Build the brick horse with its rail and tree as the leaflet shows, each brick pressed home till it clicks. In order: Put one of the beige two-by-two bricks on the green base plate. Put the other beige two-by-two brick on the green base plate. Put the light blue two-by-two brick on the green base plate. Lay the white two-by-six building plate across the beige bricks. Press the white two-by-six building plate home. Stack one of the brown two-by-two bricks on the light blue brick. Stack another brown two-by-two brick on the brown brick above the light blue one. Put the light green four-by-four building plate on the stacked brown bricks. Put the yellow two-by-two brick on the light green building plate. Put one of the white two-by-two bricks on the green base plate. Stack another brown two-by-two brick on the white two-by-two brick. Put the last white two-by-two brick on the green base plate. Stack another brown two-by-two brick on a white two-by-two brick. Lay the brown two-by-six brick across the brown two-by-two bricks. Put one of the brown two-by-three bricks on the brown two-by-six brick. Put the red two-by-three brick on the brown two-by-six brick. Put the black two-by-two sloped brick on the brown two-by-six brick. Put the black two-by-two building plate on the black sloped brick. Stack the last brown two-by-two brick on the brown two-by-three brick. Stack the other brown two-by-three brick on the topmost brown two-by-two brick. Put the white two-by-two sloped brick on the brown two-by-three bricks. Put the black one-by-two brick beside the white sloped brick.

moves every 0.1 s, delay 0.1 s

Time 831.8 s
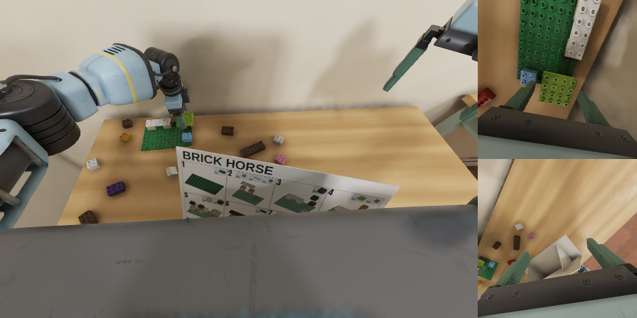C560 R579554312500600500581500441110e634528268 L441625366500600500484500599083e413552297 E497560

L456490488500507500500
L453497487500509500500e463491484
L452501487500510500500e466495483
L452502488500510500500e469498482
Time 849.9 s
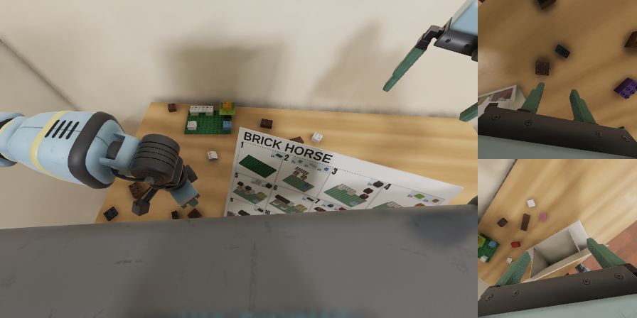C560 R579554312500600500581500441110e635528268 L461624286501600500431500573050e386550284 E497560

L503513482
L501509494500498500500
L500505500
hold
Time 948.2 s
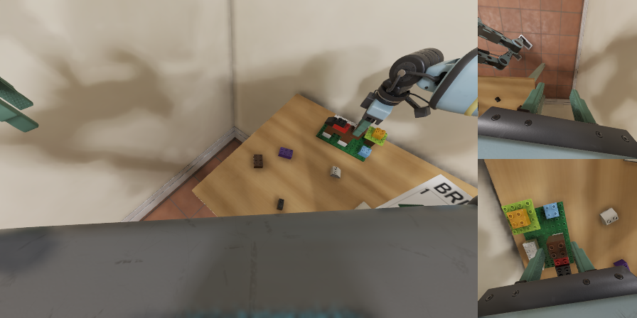C560 R601617348502600498439500420050e627540280 L410555300500600500436500577050e361520245 E497560

hold
R497493499
R492480498
R480476496500504501500
R462484492500509501500
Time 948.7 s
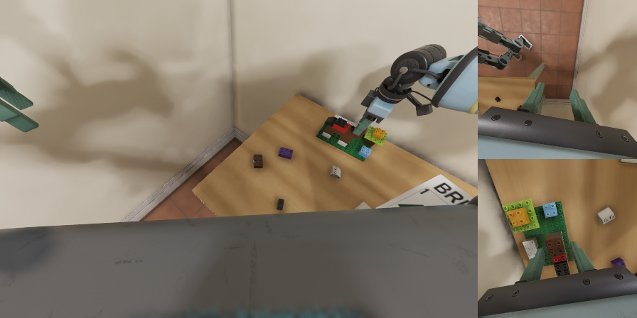C560 R600613348502600498439500420050e627538280 L410555300500600500436500577050e360520244 E497560

R450495490500512500500e490494512
R446502490500514500500e486495516
R446506490500515500500e484497517
R447507490500516501500
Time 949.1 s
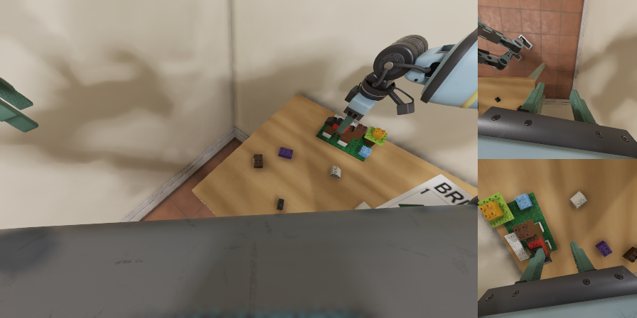C560 R581609344501600499427500431050e624536284 L410555300500600500436500577050e361520245 E497560

R448508489500517501500
R447508489500518501500
R447507490500518500500
R447507490500518500500e471500522
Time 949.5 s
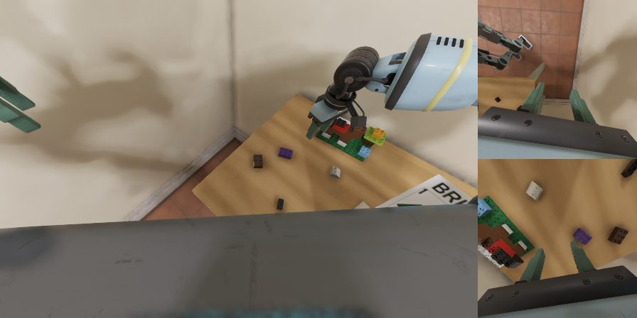C560 R558613339500600499413500452050e615537292 L410555300500600500436500577050e360520245 E497560

R447507490500518501500e466500523
R447507490500517501500
R447509490500516500500
R449513490500515500500
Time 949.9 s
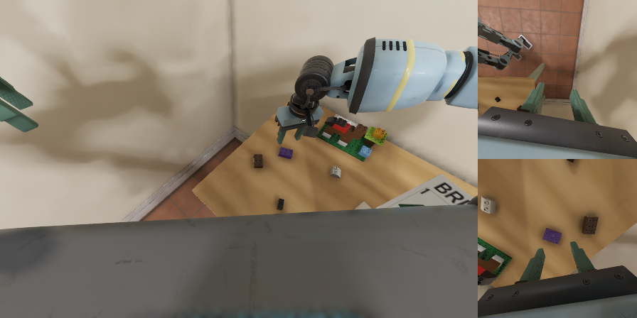C560 R535615334500600499403500476050e601537301 L410554300500600500436500577050e361520245 E497560

R457521491500514500500
R469529494500512501500
R483529496500508501500
R494519499
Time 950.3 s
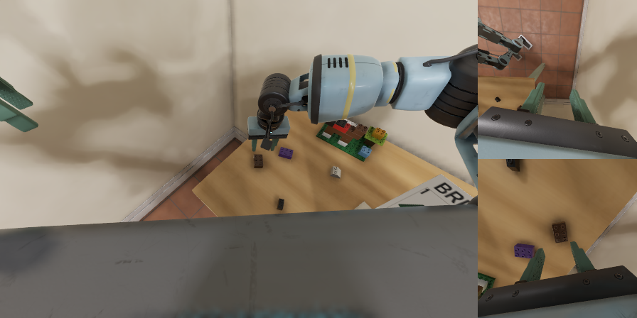C560 R517624331500600499400500496050e586543307 L410555300500600500436500577050e361520245 E497560

R499508500501501500500
R500502500
hold
hold
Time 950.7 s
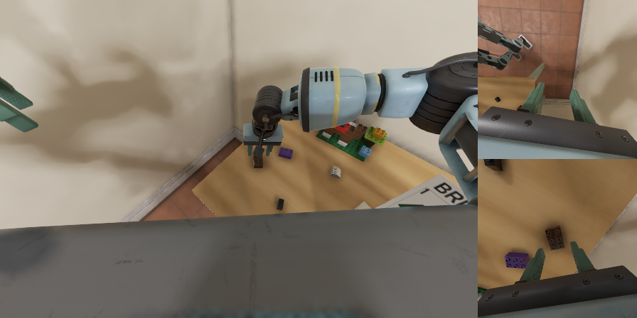C560 R515629330500600500400500499050e583547308 L410554300500600500436500577050e361520245 E497560

hold
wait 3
R501510500e498502500
R502519499
R501521499
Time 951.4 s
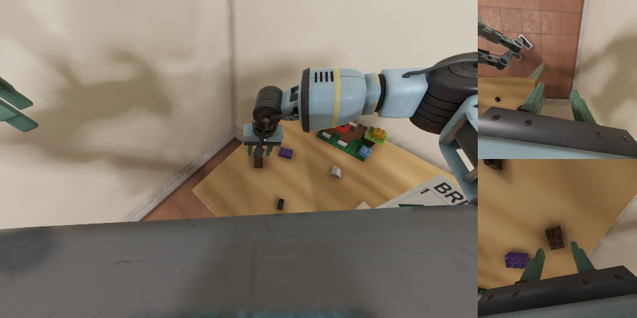C560 R516631330500600500400500499050e583547308 L410555300500600500436500577050e361520245 E497560

R500516500
R500508500
hold
hold
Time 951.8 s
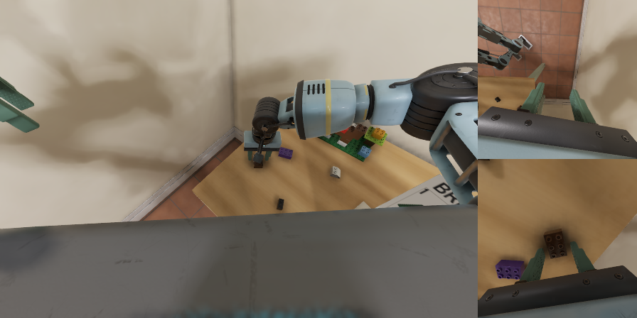C560 R516638330500600500400500499050e582551308 L410555300500600500436500577050e361520245 E497560

hold
R501500500500500500460
R500500500500500500460
R500500500500500500460
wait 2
R500500500500500500460
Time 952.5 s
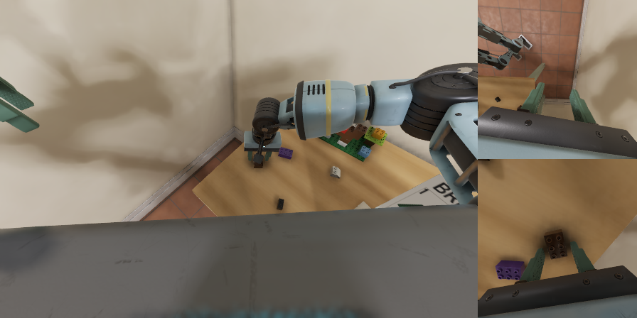C560 R516638330500600500400500499049e582551308 L410555300500600500436500577050e361520245 E497560

R500500500500500500466
hold
R501498500
R504486501
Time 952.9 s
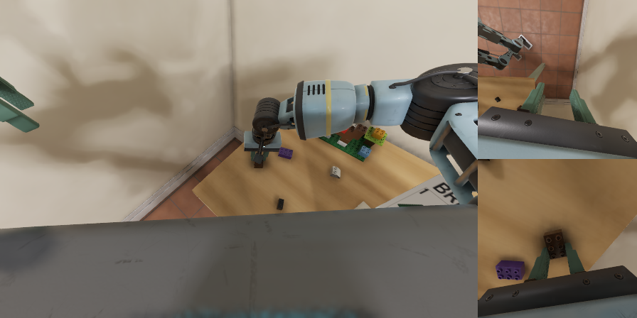C560 R516638330500600500400500499030e582551308 L410555300500600500436500577050e361520245 E497560

R510473502500499500500
R525468505500494500500
R539471508500489500500
R548477510500486500500
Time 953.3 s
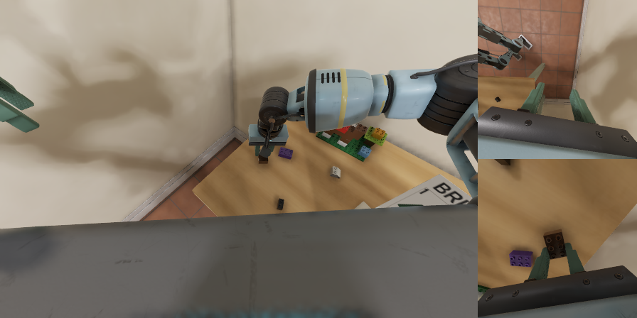C560 R521628331500600501400500495030e589545306 L410555300500600500436500577050e361520245 E497560

R550482510500485500500e536485483
R551485510500484499500
R551485510500484499500
R552485510500483500500
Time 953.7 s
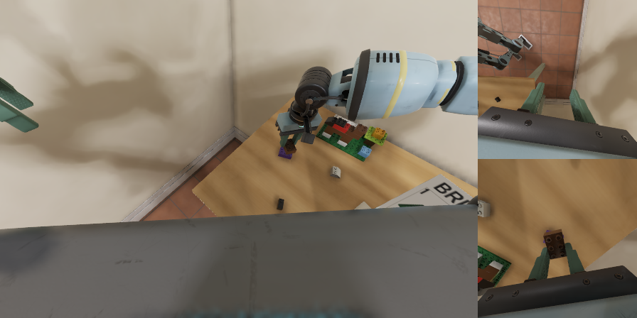C560 R542619336500600500404500474030e605539299 L410555300500600500436500577050e361520245 E497560

R552485510500482500500
R552485510500482499500
R551485510500482499500e522493479
R551485511500483499500e520493479
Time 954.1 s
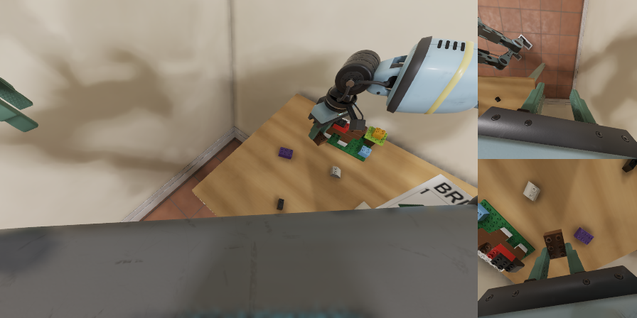C560 R564613340500600500413500450030e618537289 L410554300500600500436500577050e360520245 E497560

R551485511500484500500e517496481
R551485510500484500500e515496482
R551488509500485499500
R545496509500487499500
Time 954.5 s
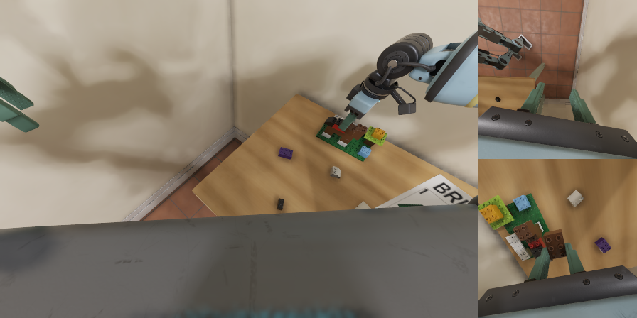C560 R586607345499600500428499431030e626535281 L410555300500600500436500577050e361520245 E497560

R536504508500490500500
R521508504501494500500
R507508501
R500505500
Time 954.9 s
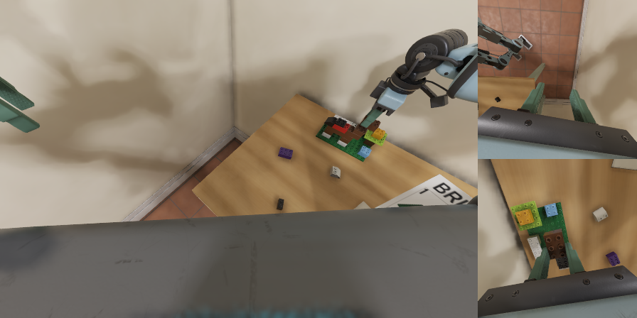C560 R602607348499600500439499421030e629536278 L410555300500600500436500577050e360520245 E497560

hold
hold
hold
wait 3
R500503500499500500500
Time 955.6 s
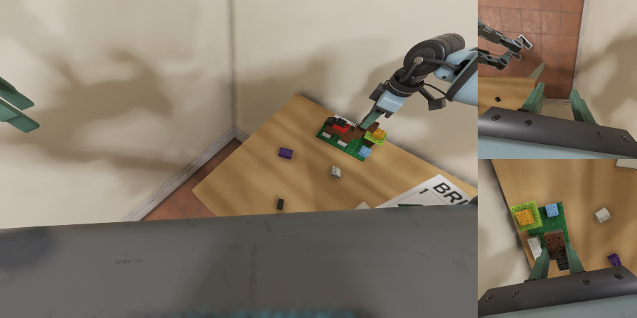C560 R602608348500600500439500421030e629537278 L410555300500600500436500577050e361520245 E497560

R499505501
R499506501
R500504500
R500503499
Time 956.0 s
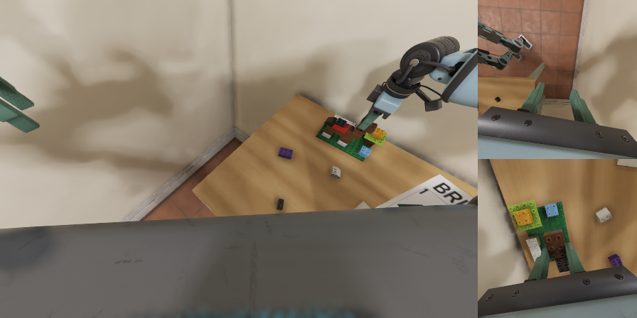C560 R601610348500600499439499421030e628537279 L410555300500600500436500577050e361520245 E497560

R500504500
R500508500
R500511500
R500511500
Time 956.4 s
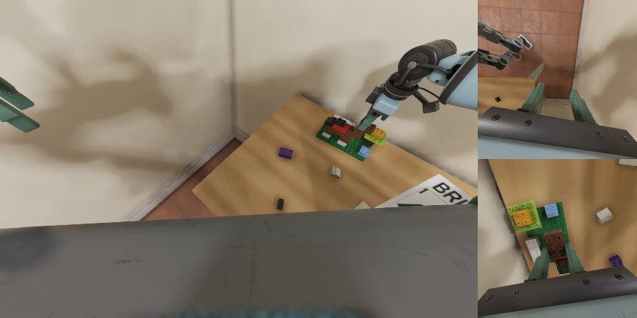C560 R602612348500600500439500421030e628538279 L410555300500600500436500577050e361520245 E497560

R500508500
R500505500
R500502500
hold
hold
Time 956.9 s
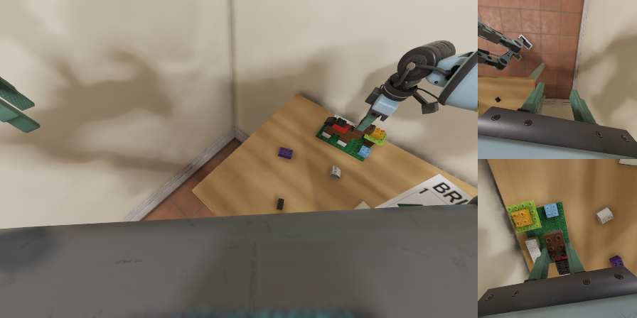C560 R601612348500600499439500421030e628538279 L410555300500600500436500577050e361520245 E497560

hold
R500501500500500500520
hold
hold
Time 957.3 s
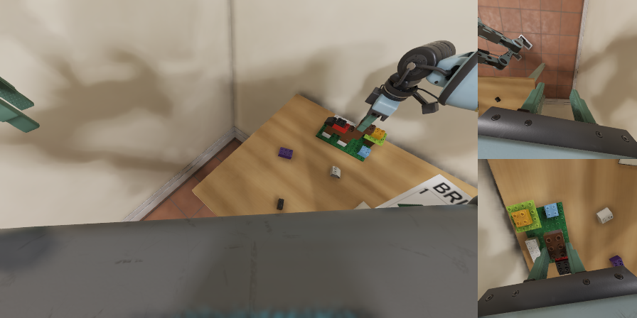C560 R601612348500600499439500421040e628538279 L410555300500600500436500577050e361520245 E497560

hold
R500498500 L501502501
R499485498 L507511505500502500500
R497470495 L514522510500504500500
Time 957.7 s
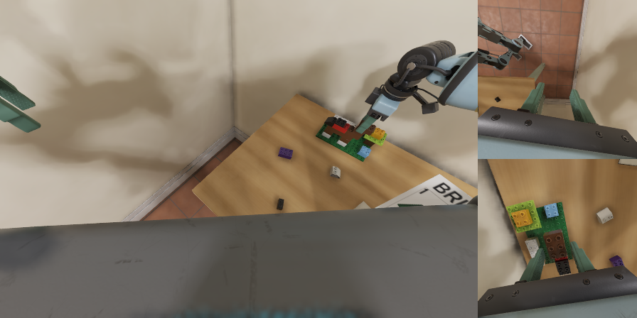C560 R601611348500600499439499421050e628538279 L410556301500600500437500577050e361520245 E497560

R492459488500502500500 L520532515500505500500
R486456479500504500500e509484486 L524538518500506500500
R482457474500505500500e509484483 L526540519500507500500
R481458471499505500500 L526540519500508500500
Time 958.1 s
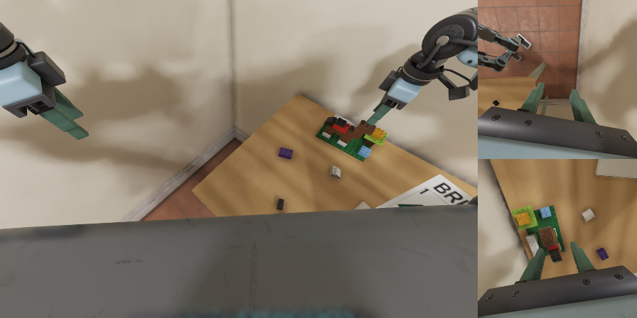C560 R597594341500600500436500423050e631533274 L419570307500600500443500582050e363522253 E497560

R480459470499506500500 L526539519501509499500
R480460469499506500500 L526540519501509499500e518507528
R480460469500506500500 L526540519500509500500
R479459469500506500500 L525539519500509500500
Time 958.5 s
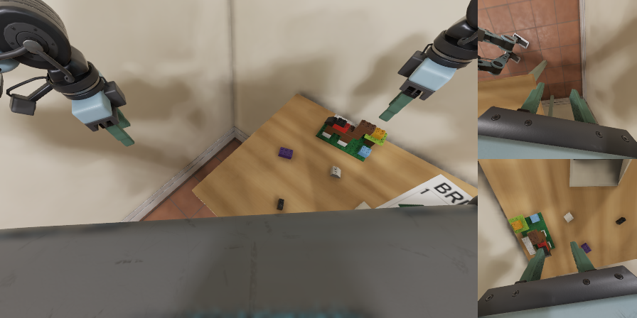C560 R589576328500600500430500429050e635528268 L430587316500600500454500589050e370525265 E497560

R479460469499506500500 L525540519501509499500
R480462470499505500500e499484495 L525540519501508499500
R483468475499504500500 L526540519500508500500
R488476481499503500500 L527539519500508500500
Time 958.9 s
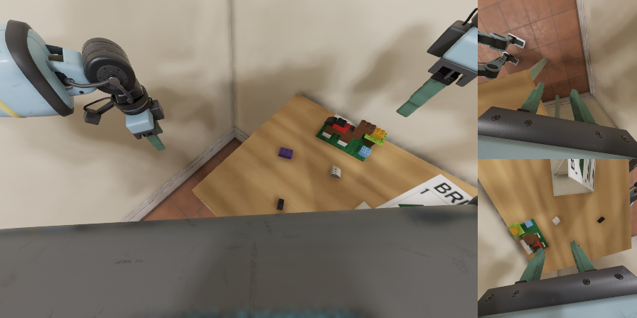C560 R581559316501600501425501434050e635523265 L441604324500600500466500594050e379531278 E497560

R493488490 L526540519501508500500
L524538518501507500500e528518520
L520531515501505499500
L515522511501503499500
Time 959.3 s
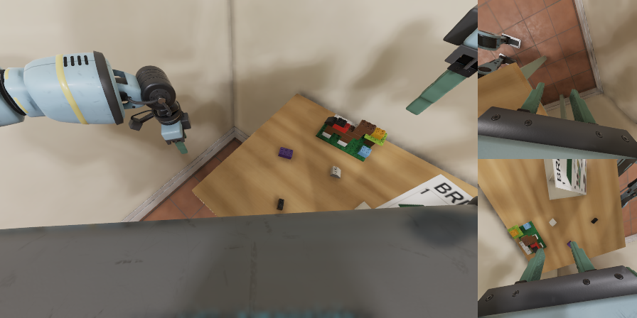C560 R578554312501600500423500436050e635520264 L451621332500600500477500597050e392539288 E497560

R500499500 L508511506
L502504502500501500500
hold
hold
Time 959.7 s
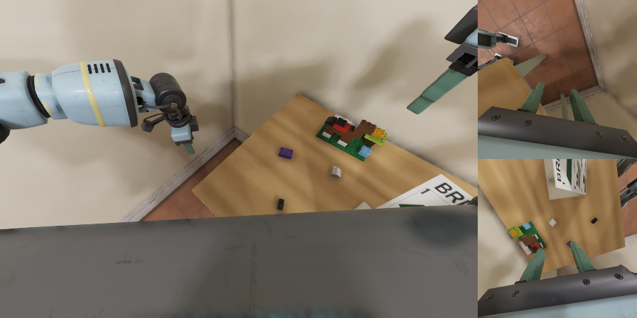C560 R578554312501600500423500436050e635520264 L454625334501600500480500598050e396543291 E497560

hold
B500497497
B499493491
B497488484
B496483479
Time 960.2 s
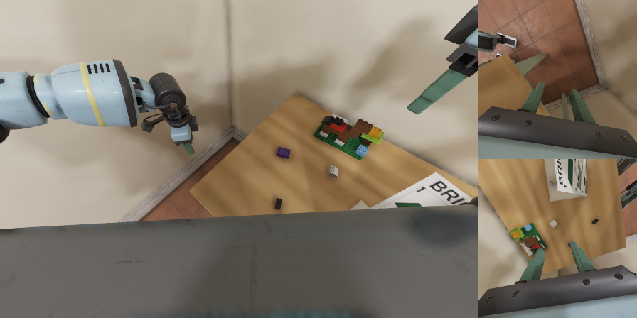C560 R578554312501600500423500436050e634520265 L454625334501600500480500598050e395543290 E497560

B495479473
B494475468
B493471463
B492468460
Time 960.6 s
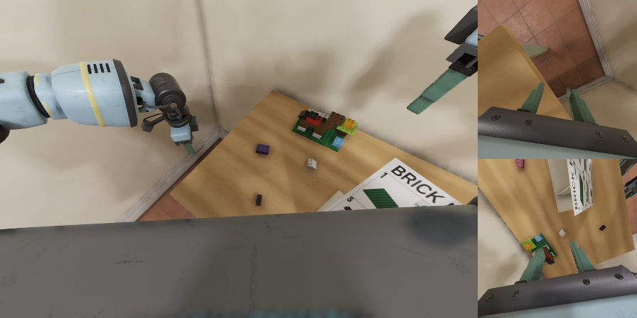C560 R578554312501600500423500436050e632520266 L454625334501600500480500598050e394543289 E497560

B492466457
B491464454
B491464453
B491463452
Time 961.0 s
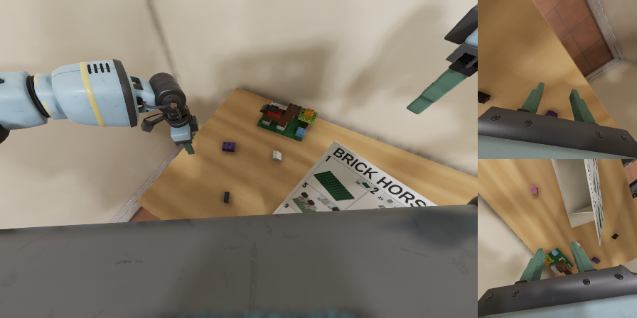C560 R578554312501600500423500436050e631520267 L454625334501600500480500598050e393543289 E497560

B491463453
B491464454
B491466456
B492468458
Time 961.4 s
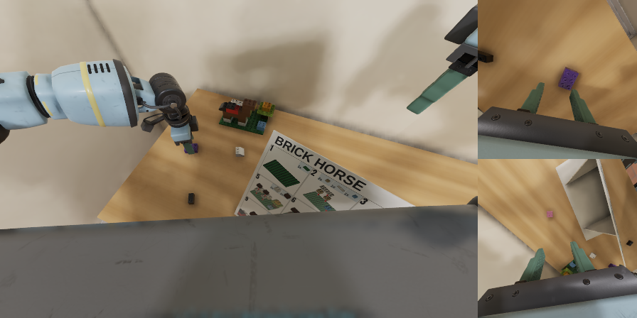C560 R578554312500600500423500436050e631520267 L454625334500600500480500598050e393543289 E497560

B493470462
B494474466
B495478471
B496482477
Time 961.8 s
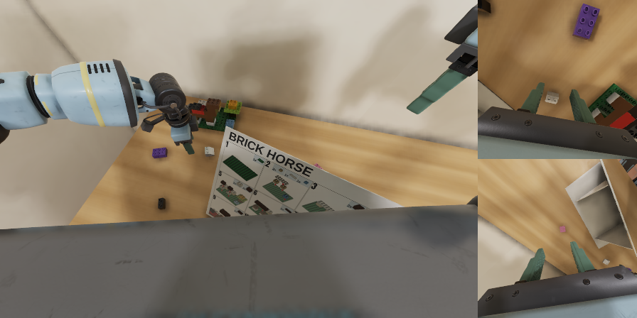C560 R578554312500600500423500436050e632520266 L454625334500600500479500598050e394543289 E497560

R499500500500500500500 B497486483
R499500500 B498491488
B499496494
L499500500
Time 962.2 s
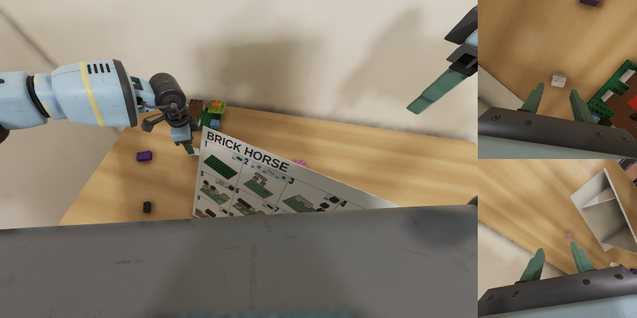C560 R578554312500600500423500436050e634520265 L454625334500600500479500598050e395543290 E497560

hold
hold
hold
L498508501
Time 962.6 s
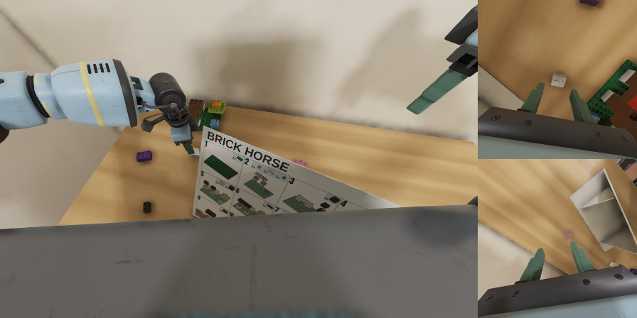C560 R578554312500600500423500436050e635520264 L454625334501600500480500598050e396543291 E497560

L495517501
L494524501
L496524501500499500500
L498520501
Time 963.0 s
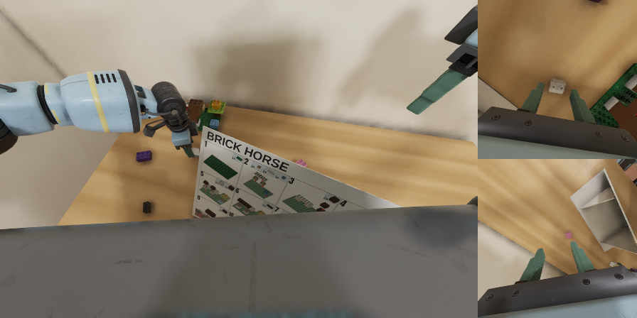C560 R578554312500600500423500436050e635520264 L452633334500600500479500598050e396546290 E497560

L500513500
L500506500
L500502500
hold
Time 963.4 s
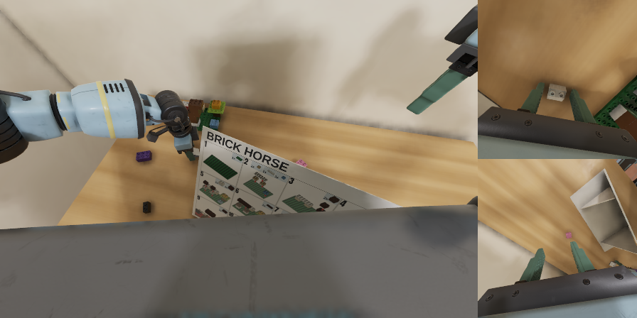C560 R578554312500600500423500436050e635520264 L452637334500600500479500598050e397550291 E497560

hold
L500500500500500500460
L500500500500500500460
L500500500500500500460
L500500500500500500469
hold
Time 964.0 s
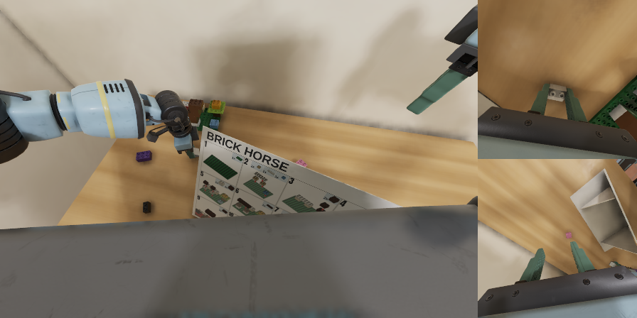C560 R578554312500600500423500436050e635520264 L452637334500600500479500598031e397550291 E497560

hold
L500493500
L500479500
L500465502500502500500
L501456506500505500500
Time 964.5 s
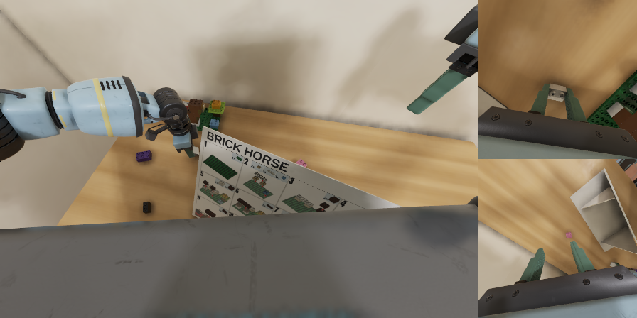C560 R578554312500600500423500436050e635520264 L452634334500600500479500598030e396548290 E497560

L501454513500508500500e502475502
L503456522500509500500
L504463531500510501500
L505470539500511501500
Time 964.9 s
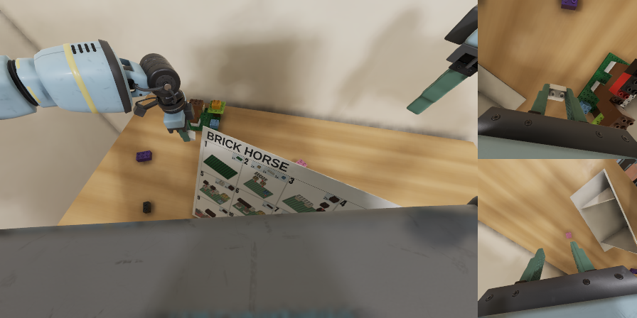C560 R578554312500600500423500436050e635520264 L453615340501600500489500599030e397538291 E497560

L505475543500510500500
L506478545500510500500
L506486543500509500500
L505496539501507500500
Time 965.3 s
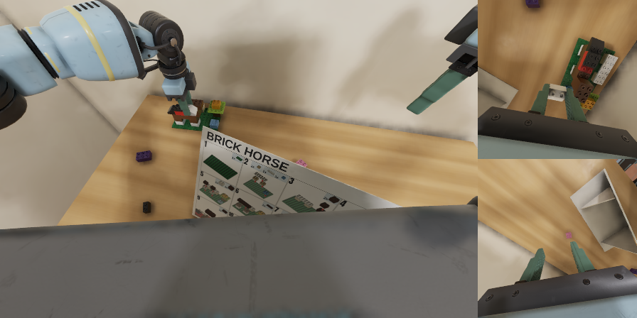C560 R578554312500600500423500436050e635520264 L454603358501600499504501600030e409536297 E497560

L503504527501505500500
L501507513
L499507503
hold
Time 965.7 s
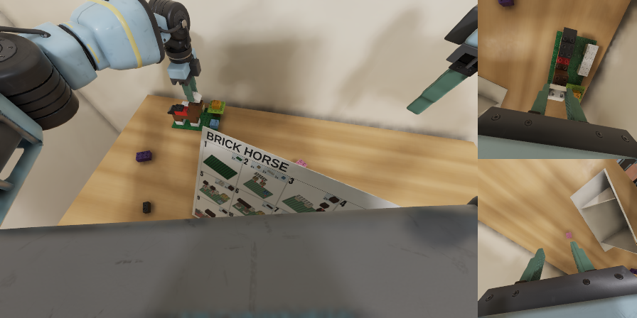C560 R578554312500600500423500436050e634520264 L455603369501600499512500599030e423539300 E497560

hold
hold
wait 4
L501503502
L501505503499499500500
